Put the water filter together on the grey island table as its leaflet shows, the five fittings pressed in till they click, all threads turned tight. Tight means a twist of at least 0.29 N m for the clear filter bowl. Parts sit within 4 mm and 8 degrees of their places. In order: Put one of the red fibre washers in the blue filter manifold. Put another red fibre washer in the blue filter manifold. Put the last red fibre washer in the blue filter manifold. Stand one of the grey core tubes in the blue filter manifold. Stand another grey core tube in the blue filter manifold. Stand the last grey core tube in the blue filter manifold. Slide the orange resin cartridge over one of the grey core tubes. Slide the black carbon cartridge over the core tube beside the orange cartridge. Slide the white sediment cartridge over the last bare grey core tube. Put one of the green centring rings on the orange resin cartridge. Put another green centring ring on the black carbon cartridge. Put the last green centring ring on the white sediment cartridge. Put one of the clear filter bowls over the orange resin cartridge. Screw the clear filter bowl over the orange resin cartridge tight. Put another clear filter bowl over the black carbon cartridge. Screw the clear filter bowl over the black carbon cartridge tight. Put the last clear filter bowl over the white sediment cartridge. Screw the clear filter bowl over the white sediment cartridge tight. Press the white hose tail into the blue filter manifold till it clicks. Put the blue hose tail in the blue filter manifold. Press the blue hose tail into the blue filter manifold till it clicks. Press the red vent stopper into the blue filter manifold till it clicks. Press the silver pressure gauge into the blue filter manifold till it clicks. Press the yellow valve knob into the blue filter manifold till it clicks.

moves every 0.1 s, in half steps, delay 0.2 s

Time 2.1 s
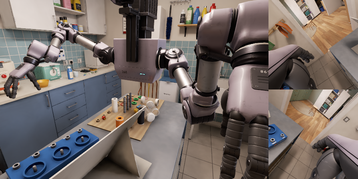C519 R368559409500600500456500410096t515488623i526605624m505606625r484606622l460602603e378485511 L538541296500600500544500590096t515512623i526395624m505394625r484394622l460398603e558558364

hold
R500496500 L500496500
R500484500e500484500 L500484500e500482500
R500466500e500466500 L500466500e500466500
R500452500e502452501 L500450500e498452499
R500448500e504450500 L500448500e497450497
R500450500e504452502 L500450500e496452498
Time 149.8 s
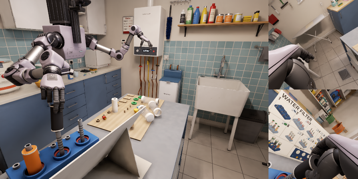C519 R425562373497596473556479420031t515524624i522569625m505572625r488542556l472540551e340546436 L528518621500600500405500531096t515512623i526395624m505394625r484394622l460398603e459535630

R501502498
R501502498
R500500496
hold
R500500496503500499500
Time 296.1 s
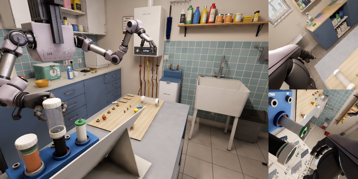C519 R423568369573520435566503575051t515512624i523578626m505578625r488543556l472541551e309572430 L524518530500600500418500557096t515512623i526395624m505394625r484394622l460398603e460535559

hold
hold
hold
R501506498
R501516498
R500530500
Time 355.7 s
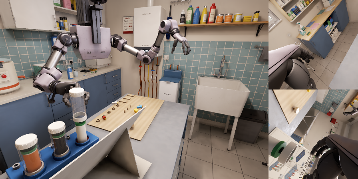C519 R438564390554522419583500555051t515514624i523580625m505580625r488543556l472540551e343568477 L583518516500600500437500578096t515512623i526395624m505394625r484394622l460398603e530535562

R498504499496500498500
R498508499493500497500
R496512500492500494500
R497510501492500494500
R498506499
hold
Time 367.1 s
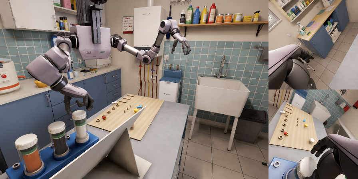C519 R439573388501600500580499561063t515508625i524586625m505586626r489540566l473538559e398530447 L583518516500600500437500578096t515512623i526395624m505394625r484394622l460398603e530535562

R500514500m500495500
R501506498500500500500t500504500i500495500m500495500
Rt500499500i500495500m500495500
Ri500495500m500495500
Ri500495500m500494500
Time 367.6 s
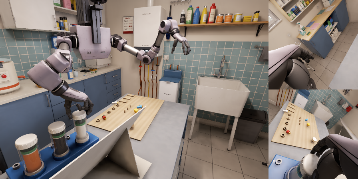C519 R439577388500600500579500562055t515510625i523580625m505580626r489540566l473538559e399528446 L583518516500600500438500578096t515512623i526395624m505394625r484394622l460398603e530535562

Ri500495500m500499500
Rt500506500i500498500m500498499
Rt501516499i500495499m500493498r500500498l500500498
Rt501526496i499490498m500488496r500500497
Rt502527495i499488497m500487496l500500497
Rt502527495i499485497m500485496r500500497
Rr500500497l500500498
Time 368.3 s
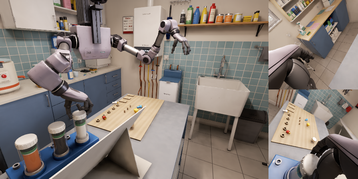C519 R439577388500600500579500562050t515511624i523576625m505576625r489540565l473538558e399527446 L583518516500600500437500578096t515512623i526395624m505394625r484394622l460398603e530535562

Rl500500498
Rt502527495r500500497l500500498
R500500500500504500500
R501500498500526500500t502526496i499487498r500501497l500501498
R501500498500550500500
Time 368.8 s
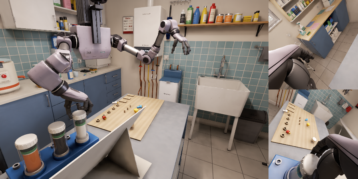C519 R439577388500600500579500562049t515512624i523575625m505576625r489540560l473538554e399527446 L583518516500600500437500578096t515512623i526395624m505394625r484394622l460398603e530535562

R501500498498574499500
R501500498500592500500t502525496m500487497r500501498l500501498
R499500497500604500500
R499502497500606500500
R499502497498606499500r500501499l500501500
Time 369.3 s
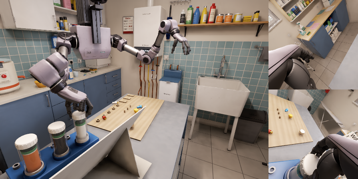C519 R439577388500600500599500517049t515511624i523575625m505576625r488541557l473539552e389548453 L583518516500600500438500578096t515512623i526395624m505394625r484394622l460398603e530535562

R499500497500606500500
R498500499500606500500r500501500
R498502499499606502500t503524496m500486496
R498502499499606502500
R498502499501608503500
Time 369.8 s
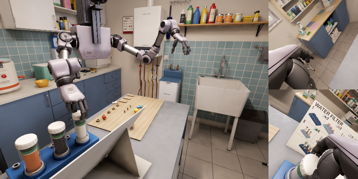C519 R439577387501600500571500429049t514512624i523576625m505576626r488543555l472540551e389564468 L583518516500600500437500578096t515512623i526395624m505394625r484394622l460398603e530535562

R497502501501606503500
R497502501501606503500
R497502501501606503500
R497502501501606503500
R499502502501604503500
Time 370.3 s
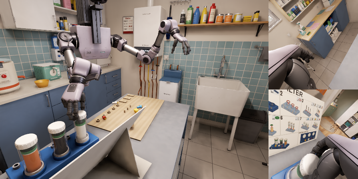C519 R439577387501600500482500402049t515512624i523576625m505576626r488543556l472540551e407562476 L583518516500600500437500578096t515512623i526395624m505394625r484394622l460398603e530535562

R499502502502604501500
R499502502502596501500
R499500502502584501500t501522497i499488498m500488497
R500500504502554501500t501510499i500495499m500495499
Rt501500500i500501500m500499500
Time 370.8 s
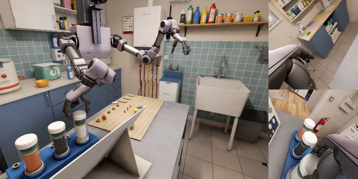C519 R438577387500600499410500456049t515512624i523575625m505576625r488543556l472540551e420544468 L583518516500600500438500578096t515512623i526395624m505394625r484394622l460398603e530535562

R501500503501500498500t500499500m500501500
R500500500501494498500t500499500
R500502500500474500500i500501500m500501500
R503500499500448500500t500498500m500502500
R502502501500422500500t500495500i501507500m500506500r500499502l500499501
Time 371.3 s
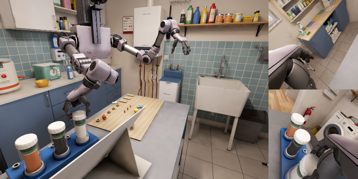C519 R438577387500600500403500476053t515510624i523577626m505578626r488543556l472540551e422536464 L583518516500600500438500578096t515512623i526395624m505394625r484394622l460398603e530535562

R503500499500406500500t500496500i501508500m500508500r500499505l500499504
R502502501500398500500t499500500i501506500m500505500r500497506l501498506
R500500500500396500500t500503500i500501500m500501500r500498506l501498506
R500500500497396501500r500499505
R502500501498396499500t500502500r500500504l500500502
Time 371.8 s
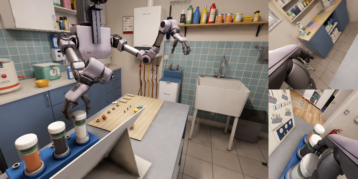C519 R439577387500600501441501419065t515506624i524585626m505585626r488541560l473539555e414555474 L583518516500600500438500578096t515512623i526395624m505394625r484394622l460398603e530535562

R502500501500396500500l500500501
R500498500500394500500l500500501
R502500501501396498500
R502500501501396498500
R499498502501398498500
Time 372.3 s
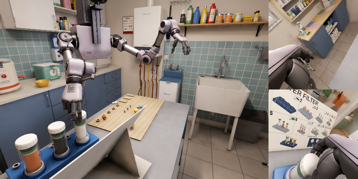C519 R439577387499600500531500405061t515509624i524585626m505585626r489540566l473538559e398565474 L583518516500600500438500578096t515512623i526395624m505394625r484394622l460398603e530535562

R499498502501398498500
R499498502503398499500
R500500500503396499500
R498498499503396499500
R497498501503398499500m500499500
